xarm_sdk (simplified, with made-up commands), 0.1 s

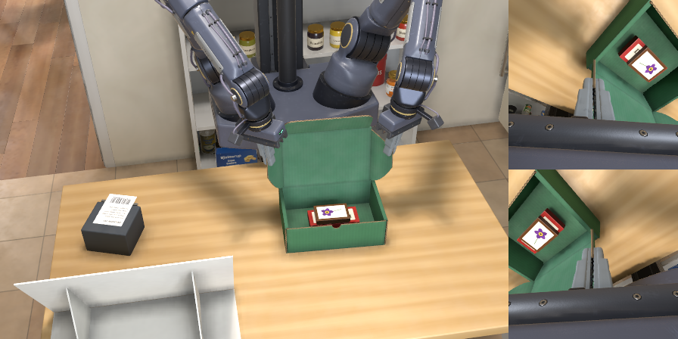R 379 -129 204, -8 17 -98, -65 -75 -8, 2. L 407 166 204, -11 -15 -98, 50 -86 8, 2. Base. Camera 1670 -325 1218, -78 10 -62, 16 99 -5
right.set_servo_cartesian([378.6, -129.1, 204.2, -175.5, 9.8, -40.1])
right.set_gripper_position(14)
left.set_servo_cartesian([406.5, 166.4, 204.3, 175.3, 9.7, 29.1])
left.set_gripper_position(13)
base.move(0.0, 0.0, 0.0)

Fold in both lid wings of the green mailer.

right.set_servo_cartesian([394.5, -111.9, 203.6, -178.0, 10.1, -21.5])
right.set_gripper_position(8)
left.set_servo_cartesian([418.7, 145.5, 202.6, 178.2, 10.4, 10.6])
left.set_gripper_position(4)
base.move(0.1, 0.0, 0.0)
